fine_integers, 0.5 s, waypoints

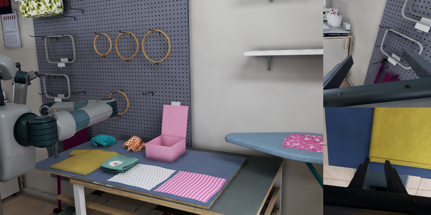R 410 102 79, 0 0 -100, -3 -100 0, 38. L 653 527 460, 72 67 -17, 67 -63 40, 128. Base. Camera -768 -1228 657, 86 47 -20, 47 -88 -4
41018,10192,7915,31390,-404,-30,3809,65267,52651,45999,-18815,-12351,-18757,12800,0,0,0

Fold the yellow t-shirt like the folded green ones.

41024,10193,7912,31388,-405,-27,3809,70301,38418,42718,-24586,-13532,-20669,12800,4,1,1
